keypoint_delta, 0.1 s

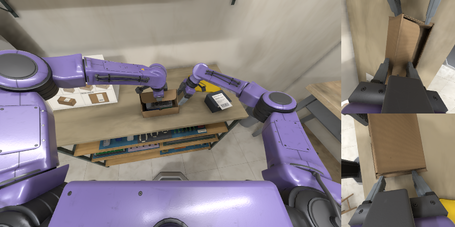R 55 565 479, -46 88 -7, -17 0 99, 74. L -68 494 446, -6 92 38, 15 38 -91, 49. Base. Head 0 57. Camera 1495, 0 84 54, 100 0 0

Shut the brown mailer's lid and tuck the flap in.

R498510500505501496502502504 L501531502501501482502515478 B500500500 E501499
